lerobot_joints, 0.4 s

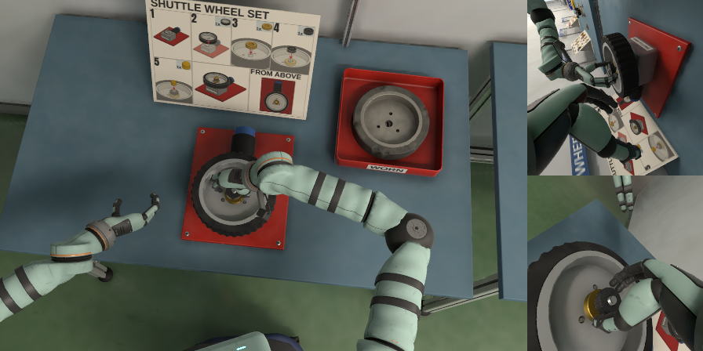R joints 79 44 -66 94 101 -62 12, 521 -11 128, 0 1 -100, 37 93 1, 47, tips 13 9 104, 20 68 105, 5 68 105. L joints 47 85 -48 131 55 -28 -21, 493 200 182, 82 0 -57, 0 100 -1, 64, tips 13 -1 104, 17 -78 105, 4 -77 105. Torso joints 235. Base. Camera 142 -63 1324, 33 -2 -95, -7 -100 0
{"right_j1.pos": 79.1, "right_j2.pos": 44.0, "right_j3.pos": -66.1, "right_j4.pos": 94.1, "right_j5.pos": 100.9, "right_j6.pos": -62.1, "right_j7.pos": 12.5, "right_grip.pos": 58, "right_thumb_x.pos": 12.7, "right_thumb_y.pos": 8.8, "right_thumb_z.pos": 104.5, "right_index_x.pos": 19.7, "right_index_y.pos": 68.1, "right_index_z.pos": 105.0, "right_middle_x.pos": 5.0, "right_middle_y.pos": 68.3, "right_middle_z.pos": 105.2, "left_j1.pos": 47.4, "left_j2.pos": 85.2, "left_j3.pos": -47.5, "left_j4.pos": 131.0, "left_j5.pos": 55.2, "left_j6.pos": -28.0, "left_j7.pos": -20.6, "left_grip.pos": 79, "left_thumb_x.pos": 12.6, "left_thumb_y.pos": -1.3, "left_thumb_z.pos": 104.2, "left_index_x.pos": 17.5, "left_index_y.pos": -77.6, "left_index_z.pos": 105.3, "left_middle_x.pos": 3.5, "left_middle_y.pos": -77.3, "left_middle_z.pos": 105.5, "t1.pos": 235.5, "forward.pos": 0.0, "left.pos": 0.0, "turn_left.pos": 0.0}

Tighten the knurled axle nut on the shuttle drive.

{"right_j1.pos": 82.5, "right_j2.pos": 43.9, "right_j3.pos": -67.8, "right_j4.pos": 93.1, "right_j5.pos": 104.5, "right_j6.pos": -67.2, "right_j7.pos": 14.8, "right_grip.pos": 100, "right_thumb_x.pos": 12.6, "right_thumb_y.pos": -9.4, "right_thumb_z.pos": 103.6, "right_index_x.pos": 19.7, "right_index_y.pos": 86.5, "right_index_z.pos": 105.1, "right_middle_x.pos": 5.0, "right_middle_y.pos": 88.1, "right_middle_z.pos": 105.3, "left_j1.pos": 47.4, "left_j2.pos": 85.2, "left_j3.pos": -47.5, "left_j4.pos": 131.0, "left_j5.pos": 55.2, "left_j6.pos": -28.0, "left_j7.pos": -20.6, "left_grip.pos": 79, "left_thumb_x.pos": 12.7, "left_thumb_y.pos": -1.1, "left_thumb_z.pos": 104.1, "left_index_x.pos": 17.4, "left_index_y.pos": -78.0, "left_index_z.pos": 105.2, "left_middle_x.pos": 3.6, "left_middle_y.pos": -77.5, "left_middle_z.pos": 105.5, "t1.pos": 235.5, "forward.pos": 0.1, "left.pos": 0.0, "turn_left.pos": 0.0}
